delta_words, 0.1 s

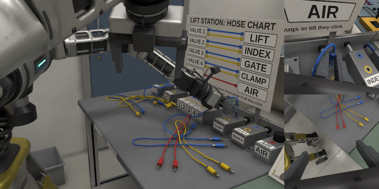R 12 112 472, 4 85 52, 99 5 -16, 100. L 328 346 840, 87 48 1, 1 0 -100, 12. Base. Camera 431, 0 33 94, 100 0 0

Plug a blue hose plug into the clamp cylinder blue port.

L down 5 tipaway 0 close 12 B500500500
